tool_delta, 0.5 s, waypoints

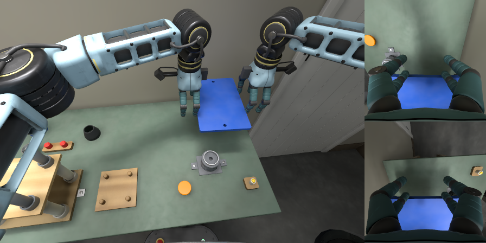R 216 389 379, 1 100 1, 7 1 -100, 70, tips 19 -43 131, 19 43 131, -19 43 132, -19 -43 131. L 18 389 365, 0 100 1, -7 -1 100, 70, tips 19 43 131, 19 -43 131, -19 -43 131, -19 43 131. Base. Camera 555, 0 80 60, 100 0 0

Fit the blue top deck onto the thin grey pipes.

R495541417499500500501t500500500i500500499m500500499r500500500 L502459417501500500500t500500500i500499500m500499500r500501500 B500500500
